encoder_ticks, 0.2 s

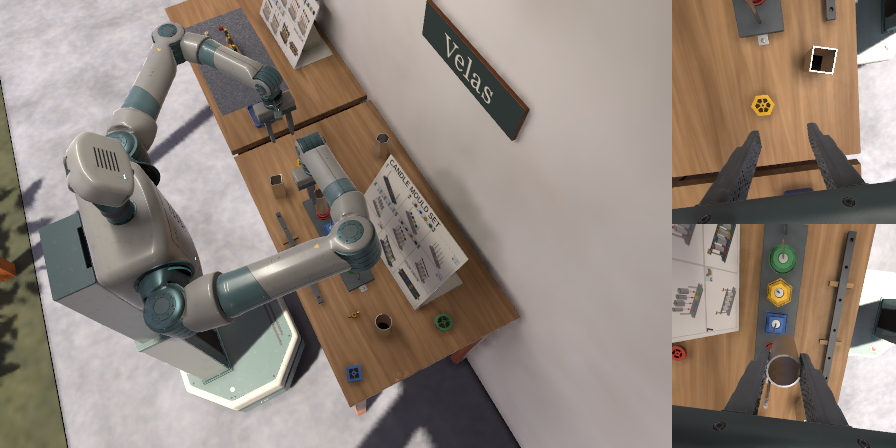R joints 100 13 -103 104 97 -78 1, 530 23 1097, 0 -1 -100, -100 4 0, 37. L joints 89 60 -95 117 87 -85 -33, 526 334 1063, 0 0 -100, -100 0 0, 60. Torso joints 841. Base. Camera 324 -675 2335, 15 43 -89, 90 -44 -6
3188,2198,877,3234,3154,1164,2064,37,3063,2735,970,3381,3036,1077,1671,60,841,0,0,2048

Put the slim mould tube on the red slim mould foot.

3171,2124,888,3141,3154,1159,2032,27,3063,2735,970,3381,3036,1078,1672,60,841,0,0,2048
